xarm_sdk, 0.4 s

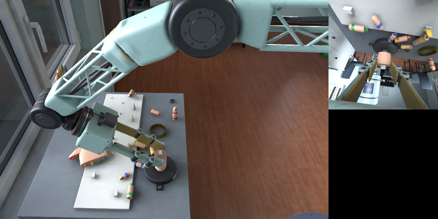R 774 -119 880, -83 -1 -55, 1 -100 0, 54. Base. Camera 741 404 1544, 1 -74 -67, -100 -2 1
arm.set_servo_cartesian([774.5, -118.5, 879.9, 179.9, 56.4, 0.5])
arm.set_gripper_position(259)
base.move(0.0, 0.0, 0.0)

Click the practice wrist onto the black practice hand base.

arm.set_servo_cartesian([774.2, -118.9, 867.8, 179.9, 56.5, 0.5])
arm.set_gripper_position(212)
